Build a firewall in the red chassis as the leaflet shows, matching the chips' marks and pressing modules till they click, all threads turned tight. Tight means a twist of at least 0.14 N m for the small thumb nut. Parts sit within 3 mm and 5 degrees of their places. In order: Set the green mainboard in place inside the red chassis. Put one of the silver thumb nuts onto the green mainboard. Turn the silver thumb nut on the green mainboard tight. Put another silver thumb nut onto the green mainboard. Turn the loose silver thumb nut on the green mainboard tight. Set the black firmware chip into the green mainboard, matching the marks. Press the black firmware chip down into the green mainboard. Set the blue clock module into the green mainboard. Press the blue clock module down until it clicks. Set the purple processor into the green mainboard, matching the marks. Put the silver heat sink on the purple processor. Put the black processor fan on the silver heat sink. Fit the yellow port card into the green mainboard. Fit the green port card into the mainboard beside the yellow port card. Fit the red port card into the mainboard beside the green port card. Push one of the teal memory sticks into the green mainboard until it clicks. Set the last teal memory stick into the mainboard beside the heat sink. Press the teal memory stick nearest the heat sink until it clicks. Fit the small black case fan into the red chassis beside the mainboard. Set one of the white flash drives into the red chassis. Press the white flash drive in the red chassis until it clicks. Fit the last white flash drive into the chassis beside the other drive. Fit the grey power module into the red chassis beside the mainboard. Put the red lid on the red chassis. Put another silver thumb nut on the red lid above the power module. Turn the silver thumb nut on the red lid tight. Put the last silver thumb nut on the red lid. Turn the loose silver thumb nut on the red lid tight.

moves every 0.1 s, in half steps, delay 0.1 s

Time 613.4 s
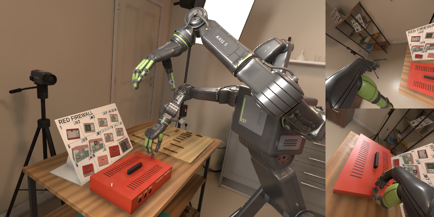C515 R501613476500600500424500435020t515529625i524564625m507564625r490541562l478539558e544550564 L497522404500600500597500523096t515512623i521394624m504394625r487393622l472396602e573514369

R500502500500440503500t500506500i500494500m500495500
R497500500499436501500t500506500i500494500m500495500
R499498501500436500500t500505500i500494500m500495500
R500498500501436501500t500505500i500494500m500495500
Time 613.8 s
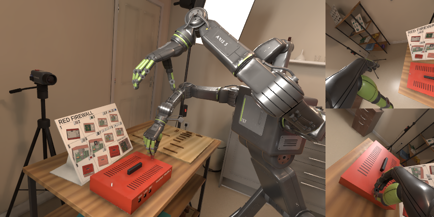C515 R501613476500600500457500410006t515537625i524557626m507557625r490540566l478539559e544547564 L497522404500600500597500523096t515512623i521394624m504394625r487393622l472396602e573514369

R500498497499434501500t500506500i500494500m500495500e489532479
R501498499500424500500t500504499i499497499m500498499
R501498499500412500500t501508497i499495498m499496498r500500498l500500499
R500496497500404500500t501511496i498494497m499495498r500500497l501500497
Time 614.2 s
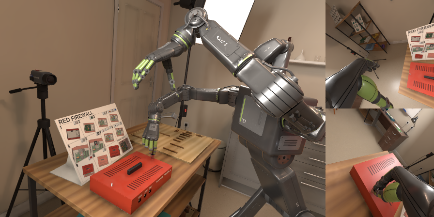C515 R501613476499600500510500400000t515541625i523551626m507553625r490540566l479539559e540553557 L497522404500600500597500523096t515512623i521394624m504394625r487393622l472396602e573514369

R501498496500398500500t501508498i500497499m500496499
R501498496501394501500t501505499i500500499m500498500r500500497l501501497
R501498496501392501500r500500497e464494385
R501496496501392501500t501504499i500501500r500501498l500501499
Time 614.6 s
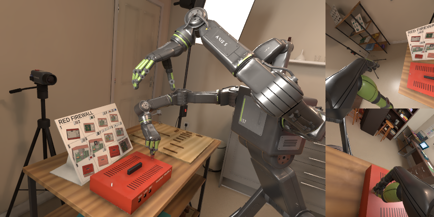C515 R500613476499600499576500435000t514542625i523548625m506551625r490540562l479539556e532555536 L497522404500600500597500523096t515512623i521394624m504394625r487393622l472396602e573514369

R503496497503394503500r500501500
R504500498504394501500l500500501
R501498499504394501500r499500501e495482405
R500502500503420503500l500499501
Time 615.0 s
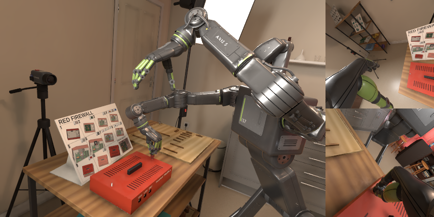C515 R501613475500600498600500508000t514541625i523548625m506551625r491541562l479540556e530553516 L497522404500600500597500523096t515512623i521394624m504394625r487393622l472396602e573514369

R500510503503462503500r500500501l500500501
R502512504501520501500r500500501l500500501
R502510504501576501500t501506498
R500510506501608501500t502510497i500499499m500498499
